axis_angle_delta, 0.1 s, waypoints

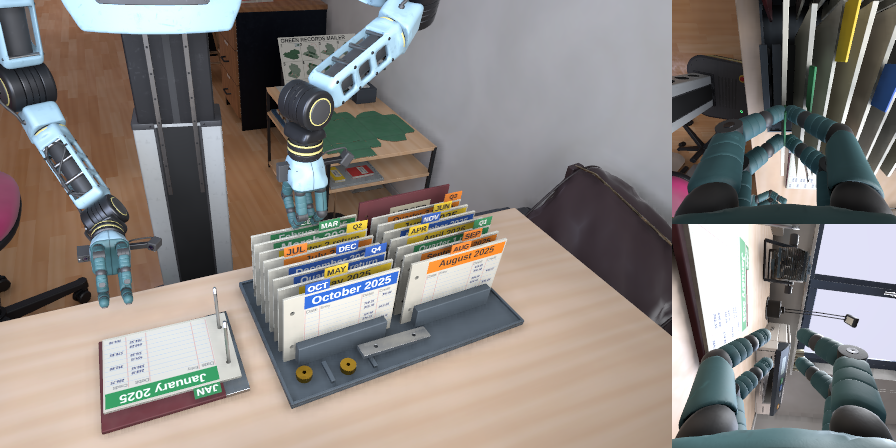R 453 -103 845, 98 18 -1, -1 12 99, 26, tips 19 -21 131, 19 21 131, -19 21 131, -19 -21 131. L 393 227 910, 0 0 -100, 98 18 0, 0, tips 19 7 129, 19 -5 128, -19 -6 129, -19 7 129. Base. Camera 1111 73 1438, -77 23 -59, 25 97 6

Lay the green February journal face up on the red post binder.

right position: 0.3 0.9 2.3; rotation: 0.43 -0.20 0.88 6.6; gripper: 2.5; thumb: 0.0 0.0 0.0; index: 0.0 0.0 0.0; middle: 0.0 0.0 0.0; ring: 0.0 -0.1 0.0
left position: 0.0 0.0 0.1; rotation: -0.75 0.47 -0.46 0.2; thumb: 0.0 -1.3 -0.6; index: 0.0 1.9 -1.1; middle: 0.0 2.1 -1.2; ring: 0.0 -2.2 -1.2
base: 0.0 -0.1 0.0
